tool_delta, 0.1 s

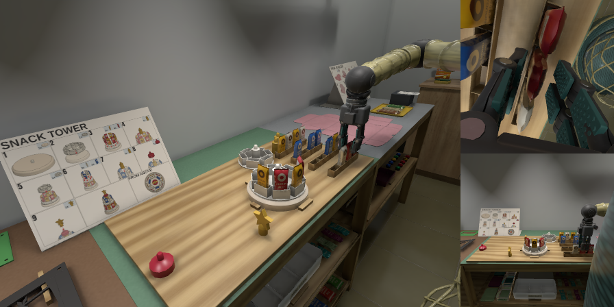R 414 373 825, 0 100 -1, 69 -1 -72, 34. Base. Camera 1246, -2 42 91, 100 5 0

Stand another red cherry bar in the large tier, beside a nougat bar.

R499499509500500500500 B500500500
